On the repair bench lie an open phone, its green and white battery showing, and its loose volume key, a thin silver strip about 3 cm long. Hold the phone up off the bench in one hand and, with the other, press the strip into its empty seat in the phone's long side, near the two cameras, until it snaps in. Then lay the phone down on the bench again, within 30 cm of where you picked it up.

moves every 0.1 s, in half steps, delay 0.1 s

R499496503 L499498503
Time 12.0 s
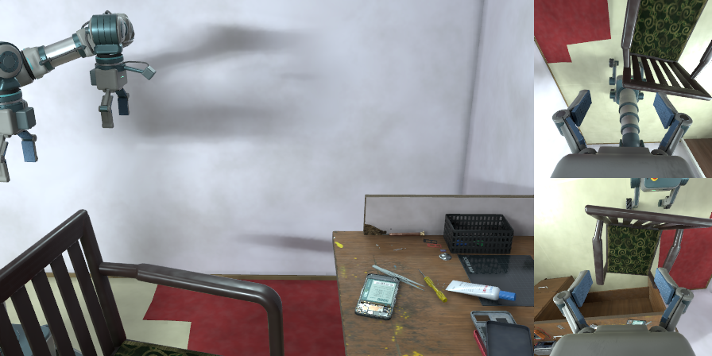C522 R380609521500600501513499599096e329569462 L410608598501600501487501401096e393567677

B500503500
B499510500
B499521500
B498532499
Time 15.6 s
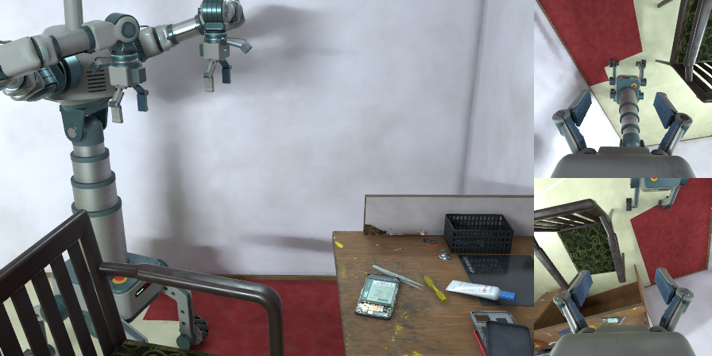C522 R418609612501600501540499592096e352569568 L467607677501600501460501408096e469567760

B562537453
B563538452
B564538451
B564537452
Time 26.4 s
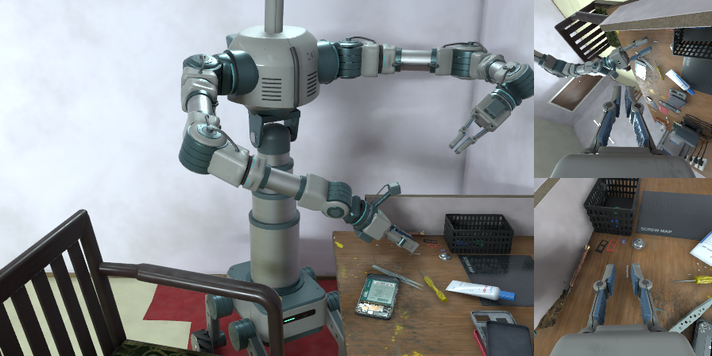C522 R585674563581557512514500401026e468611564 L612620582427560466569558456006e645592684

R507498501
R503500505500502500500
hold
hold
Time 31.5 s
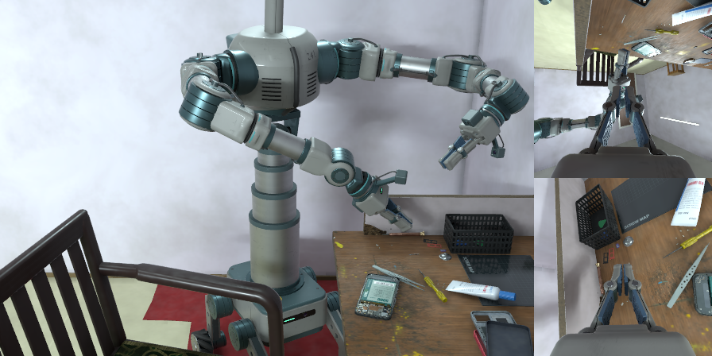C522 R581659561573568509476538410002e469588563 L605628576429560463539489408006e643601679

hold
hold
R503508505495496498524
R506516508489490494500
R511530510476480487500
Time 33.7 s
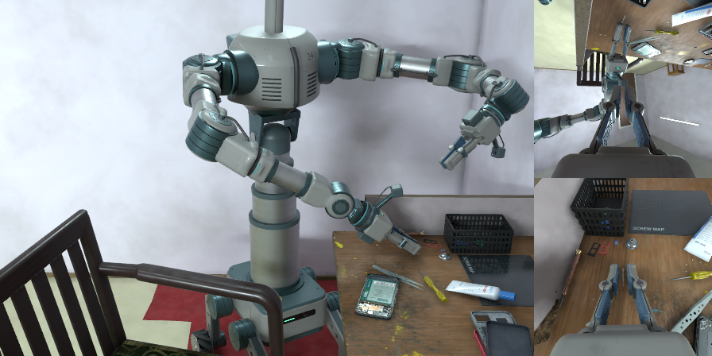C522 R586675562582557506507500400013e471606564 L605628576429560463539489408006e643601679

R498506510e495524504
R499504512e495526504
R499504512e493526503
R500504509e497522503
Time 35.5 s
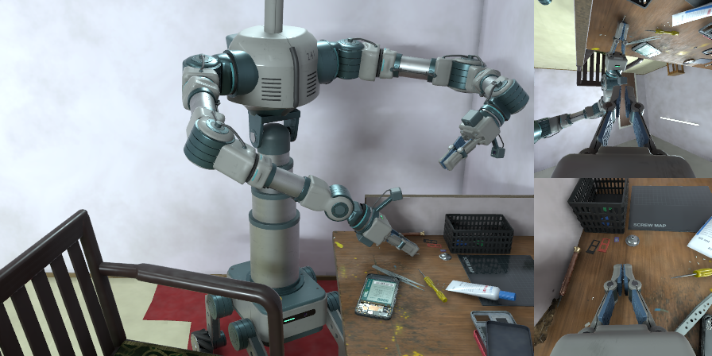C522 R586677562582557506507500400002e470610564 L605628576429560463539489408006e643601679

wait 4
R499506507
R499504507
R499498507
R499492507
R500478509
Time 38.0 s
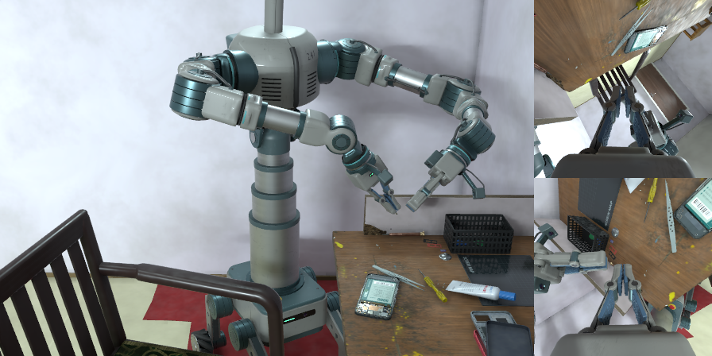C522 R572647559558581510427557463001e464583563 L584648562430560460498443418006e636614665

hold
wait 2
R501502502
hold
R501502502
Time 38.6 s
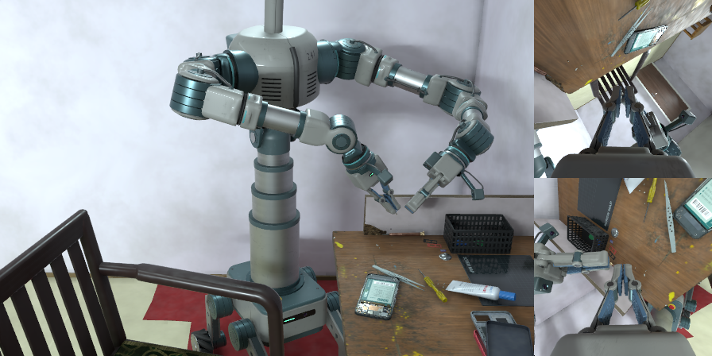C522 R572647558557581510426556463001e464582563 L583649562430560460497442418006e636614665

hold
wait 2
L497502503498502501500
L495504503
L491506500499502503500
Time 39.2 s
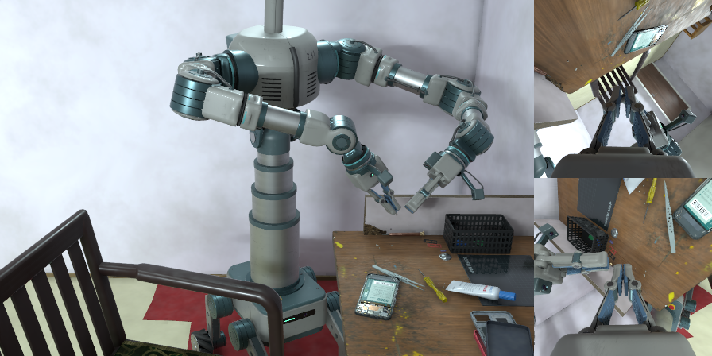C522 R572647558557581510426556463001e464583563 L583649562430560460497442419006e635614665

L488508499499504503500
L484510499497504503500
L482510499497504503500
L485510500499504503500
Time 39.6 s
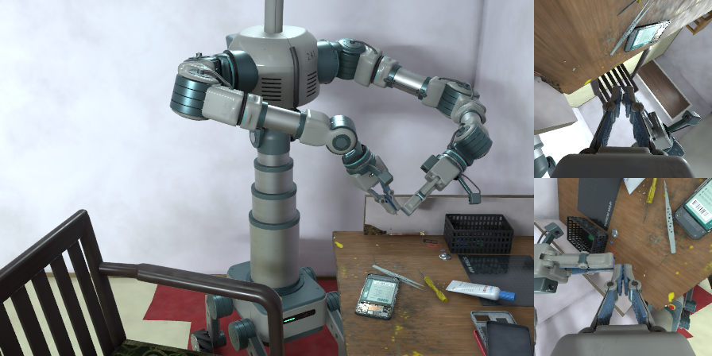C522 R572647558557581510426556463001e464583563 L580651561428557462496441419006e634617663

L488508499499502503500
L491506500
L493504499
L496504500
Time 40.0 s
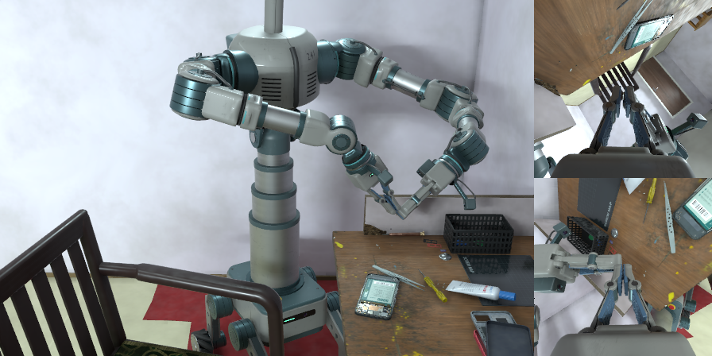C522 R572647558557581510426556463001e464582563 L578652560426556463495441420006e633618662

hold
hold
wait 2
L499500503500500500494
hold
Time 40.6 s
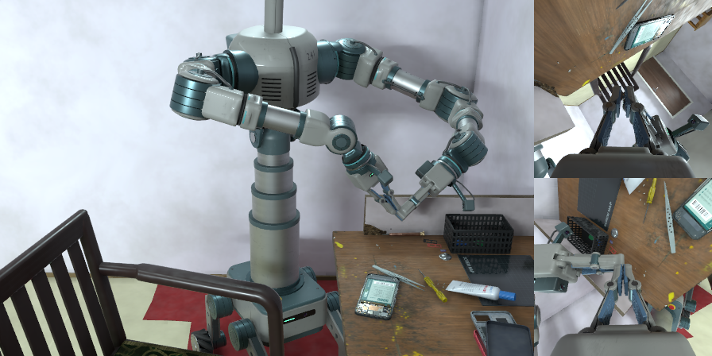C522 R572647558557581510426556463001e464582563 L577652560426556463495441420006e633618662

hold
hold
hold
hold
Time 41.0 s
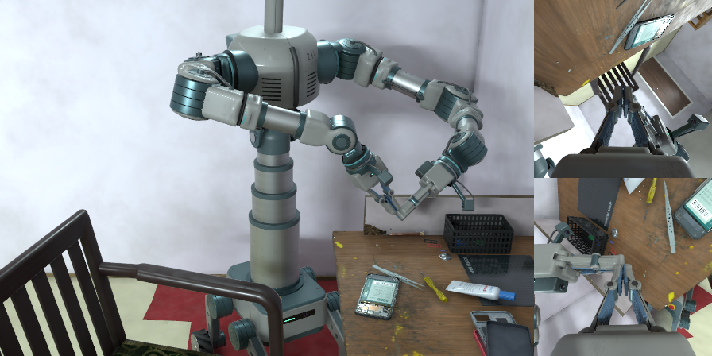C522 R572647558557581510426556463001e464583563 L577652560426556463495441420000e632618661

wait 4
R500502504500500500510
hold
hold
hold
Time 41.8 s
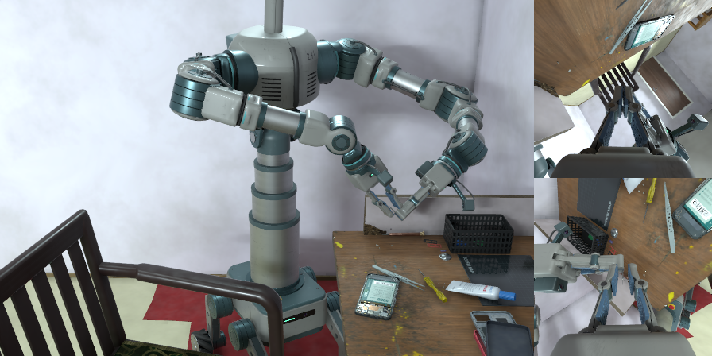C522 R572647558557581510426557463016e464583563 L577652560426556463495441420000e633618662

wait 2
R497496503
R495490503
R488482497501502502500
R480480490503506505540
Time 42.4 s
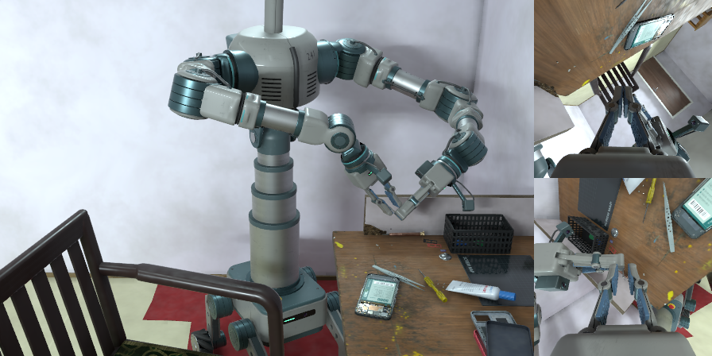C522 R570645558557581510426556463016e462581563 L577652560426556463495441420000e632618661

R475488474505514515540 L503500505497502499500
R475500456507522525540 L505496506494504496500
R478516438512534534540 L515486508485512492500
R481532425513542542536 L525476511471520485500
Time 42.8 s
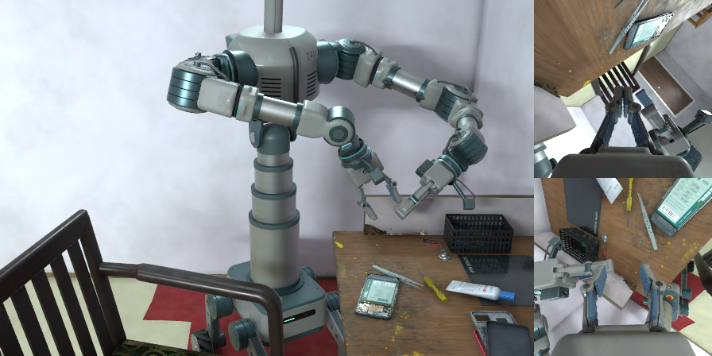C522 R565645548544589507413545480075e465578563 L578651560427557463490437423000e633618662

R481538416510548546500 L534466517459530477500e507488506
R482540418504550547500 L540458519450538473500e508486507
R483542424501548544500 L541454521450538473500e507488506
R484548437497542537500 L535462519456534476500
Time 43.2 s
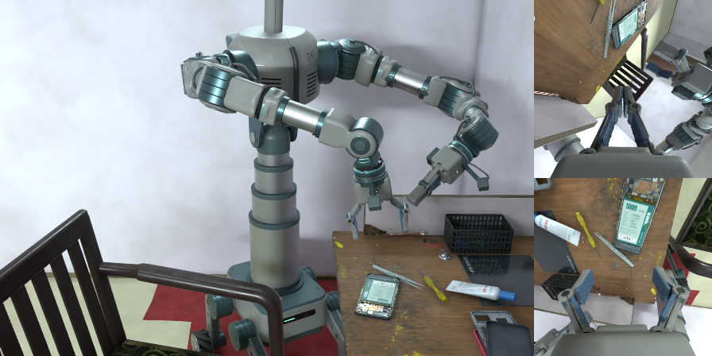C522 R561652532518598503402518511091e479579565 L585643563428557461464421450000e636615666

R487554453495532527500 L526472512467526482500
R488562470496522520500 L515484508479516488500
R492560488 L505492506
R496554500497504503500 L500498504497502499500
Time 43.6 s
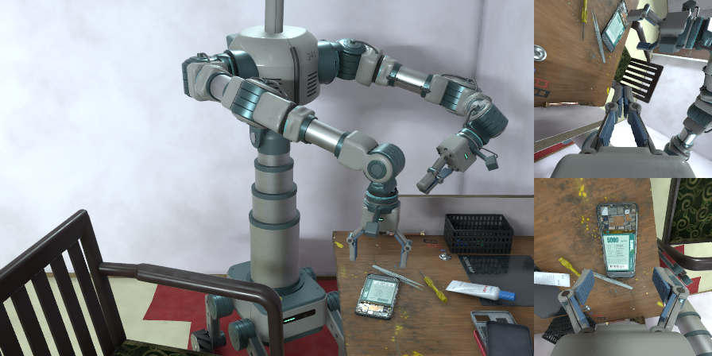C522 R559665522500600501405500532091e497592572 L590638565428557461449418475000e637614669

R495540504 L499500503
R497526508
hold
hold
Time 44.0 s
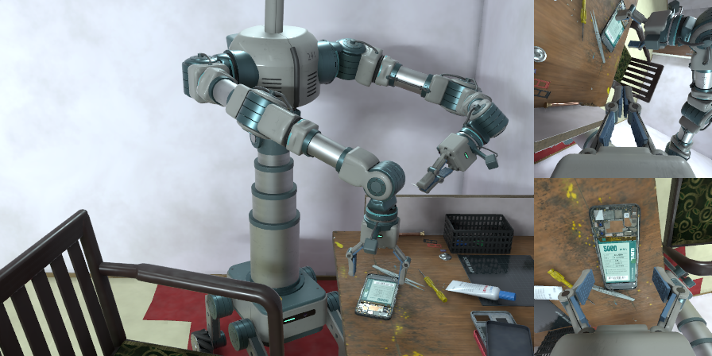C522 R559671522500600500405500532091e498596572 L590638565428557461448418475000e637614669

R496500506
hold
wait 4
R497498508
hold
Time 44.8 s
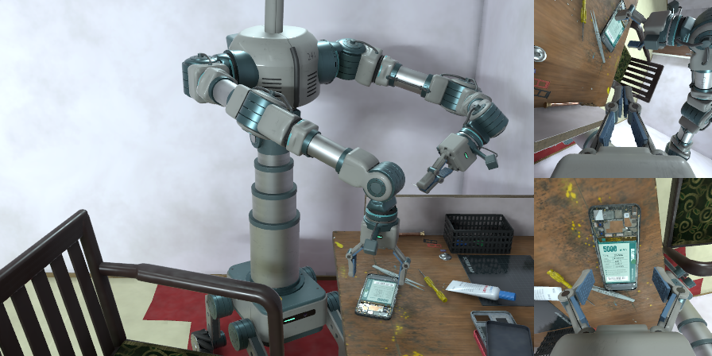C522 R559671522500600500405500532091e498596572 L590638565428557461449418475000e637614669

hold
R496498506
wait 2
R499504507
R501510506
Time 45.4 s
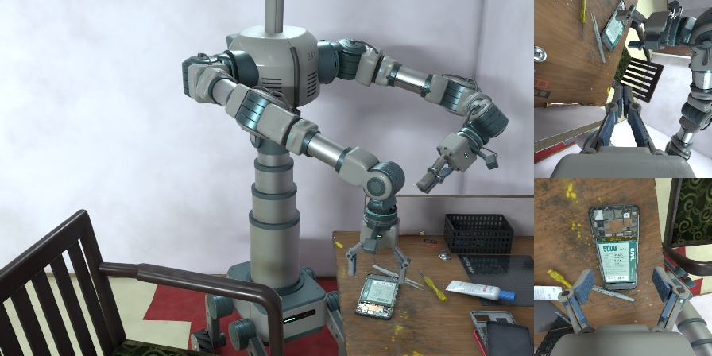C522 R559671522500600500405500532091e498596572 L590638565428557461449418475000e637614669

R503520505498498501500
R503526503
R503528505
R500524509501500502500
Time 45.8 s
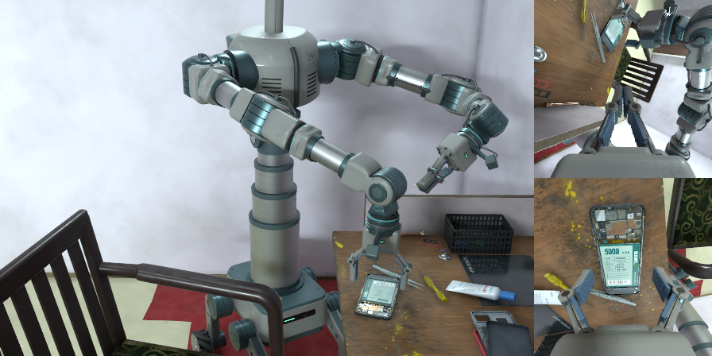C522 R560675521500600500405500531091e502600575 L590638565428557461448418475000e637614669

R521544565511482506500e581576579
R492510517500500500500e561560560
Re519526522
R478490490496506500469
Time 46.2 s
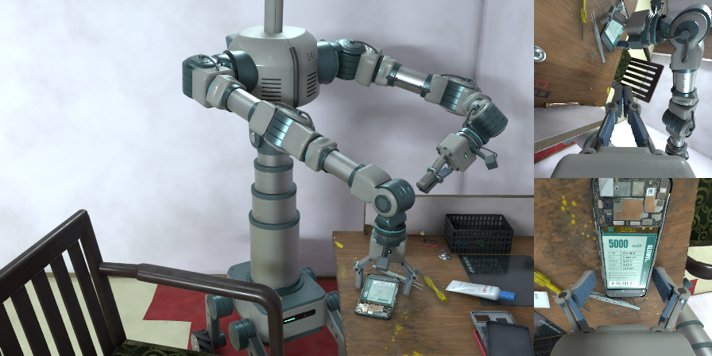C522 R561679521499600500405499532090e515613588 L590638565428557461449418475000e637614669

R491502513e488494488
Re494500496
hold
hold
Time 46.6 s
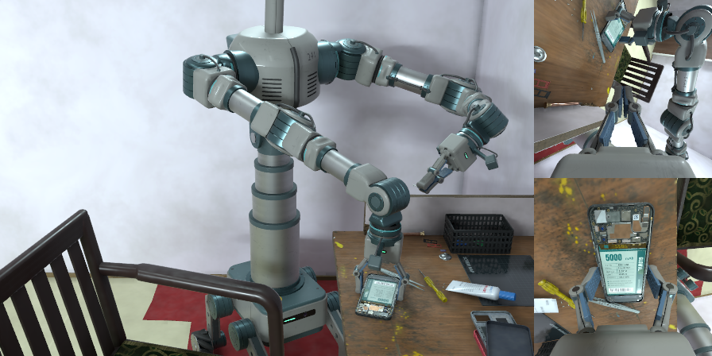C522 R561679521500600501405499531073e515612587 L590638565428557461449418475000e637614668

hold
hold
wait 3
R490494511
R492488510
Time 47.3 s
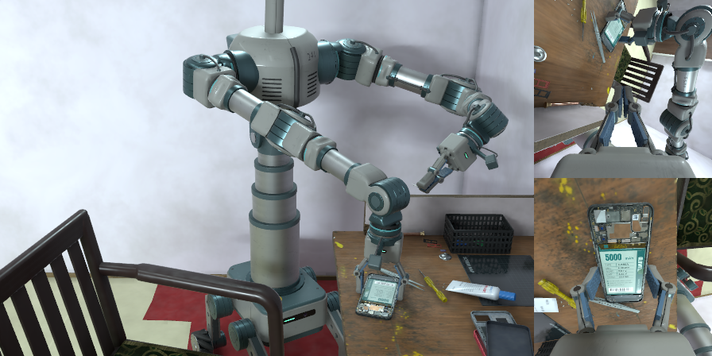C522 R561679521500600501405500531072e515613587 L590638565428557461449418475000e637614668

R472448458489514494500e427432424
R494466516498498496500
R502468556506484493500
R505470568507478490500
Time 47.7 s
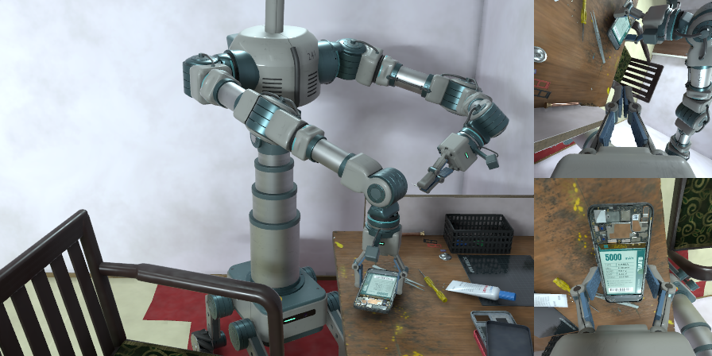C522 R561674523501600500404501529072e500597573 L590638565428557461448418475000e637614668

R496450553507476481500
R497460579510466473500
R495464595511458466500 L496504502
R495466604510454464500 L491506500
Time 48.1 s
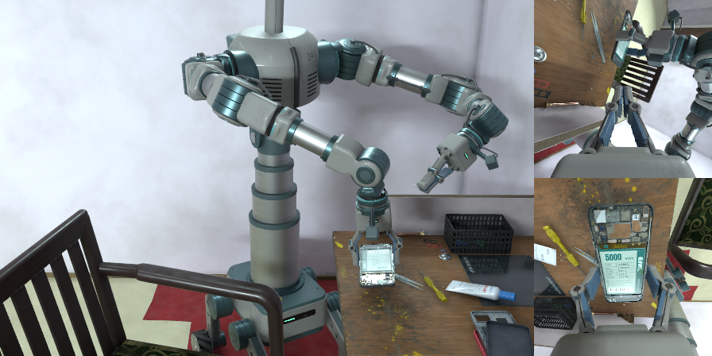C522 R560665538518598508402518506072e480585565 L590638565428557461449418475000e637614668

R497466607506452462500 L485512496
R498466609503452459500 L477518493500498500500
R496468601501456460500 L471520489
R497474588501464464500 L467520487
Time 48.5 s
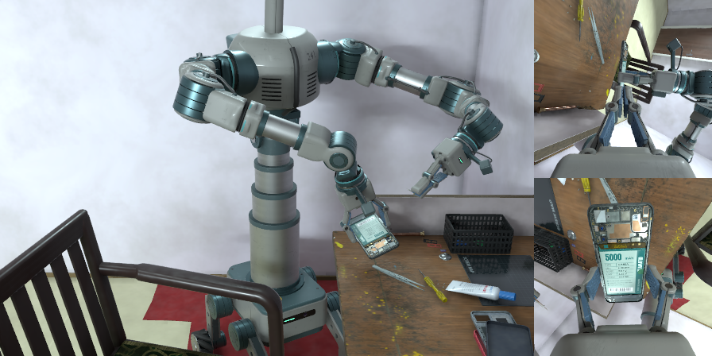C522 R559658560541589519414544474072e462585562 L585641563428557461449418474000e636616666

R499480569500472471500 L469522486503500501500
R500486548498482481500 L473520488
R502492528499490487500 L479516492500498500500
R501496513 L486512498
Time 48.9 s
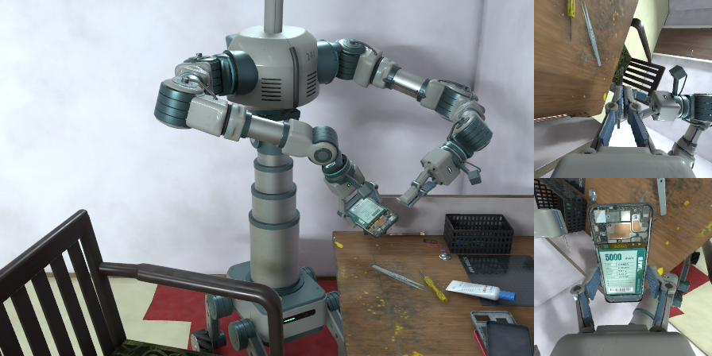C522 R559655570551582525427557462072e455587562 L579645559428558461449418473000e633618662

R501500506 L492506502
hold
hold
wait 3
R501502502 L501502502
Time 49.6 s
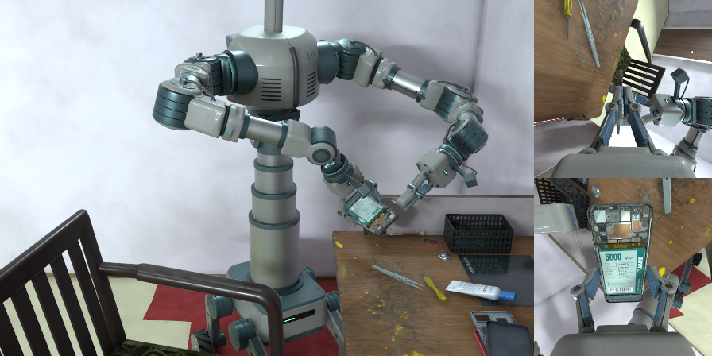C522 R559655570551582525427557462072e454587562 L578646559428557461449418473000e633618662

hold
hold
R502500504
hold
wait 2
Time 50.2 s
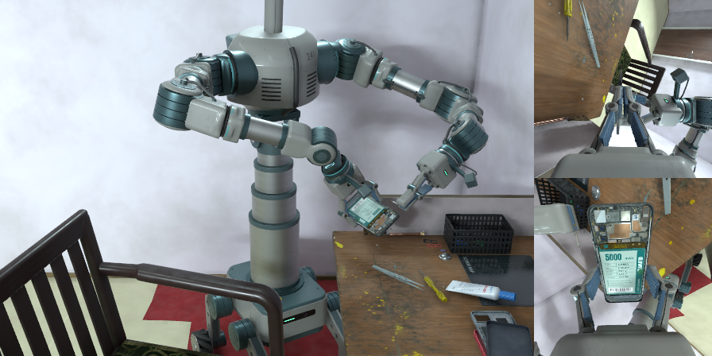C522 R559655570551582525427557462072e455588562 L578646559428557461449418473000e633618662

L499502503
L497506503499500498500
L495508503498500496500
L494510501
L494510501497498499500
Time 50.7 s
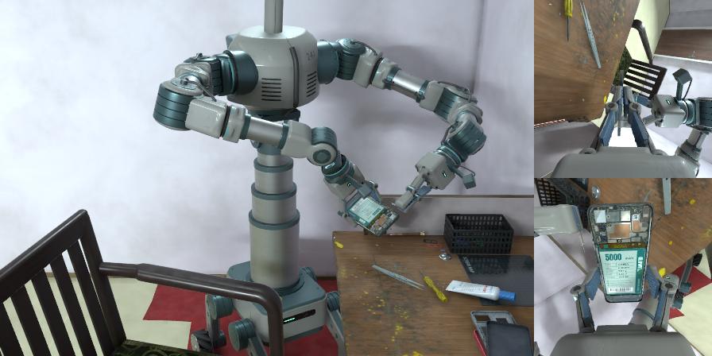C522 R559655570551582525427557462072e455588562 L577647559429558460448419474000e633618662

L496508502497498499500
L497504503
L497502503499500498500
L499502503
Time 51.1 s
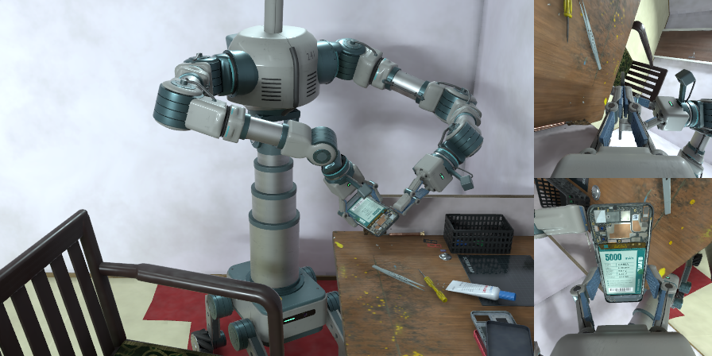C522 R559655570551582525427557462072e455588562 L576648559430559459447419474000e632619662

hold
L501502502
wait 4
L499502503
hold
L497502503
hold
